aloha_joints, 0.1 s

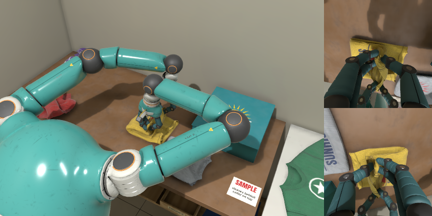R joints 125 75 -73 132 104 -80 -4, 402 -110 62, 6 17 -98, -1 99 17, 1, tips 0 -15 144, 12 3 146, -12 2 146. L joints 142 15 -92 55 -66 96 -22, 512 -110 60, -7 17 -98, -1 -99 -17, 0, tips 0 13 144, 12 -5 146, -12 -1 145. Torso joints 306. Base. Camera -275 -545 897, 64 35 -68, 48 -88 0
[2.473, 0.258, -1.598, 0.958, -1.155, 1.683, -0.388, 0.00, 0.000, 0.013, 0.144, 0.012, -0.005, 0.146, -0.012, -0.001, 0.145, 2.190, 1.304, -1.267, 2.296, 1.817, -1.389, -0.076, 0.01, 0.000, -0.015, 0.144, 0.012, 0.003, 0.146, -0.012, 0.002, 0.146, 0.306, 0.000, 0.000, 0.000]

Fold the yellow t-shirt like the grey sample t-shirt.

[2.463, 0.234, -1.606, 0.942, -1.167, 1.670, -0.384, 0.00, 0.000, -0.003, 0.136, 0.012, 0.009, 0.139, -0.012, 0.011, 0.138, 2.162, 1.325, -1.274, 2.314, 1.791, -1.370, -0.085, 0.00, 0.000, 0.003, 0.136, 0.012, -0.012, 0.138, -0.012, -0.012, 0.138, 0.306, 0.000, 0.000, 0.000]
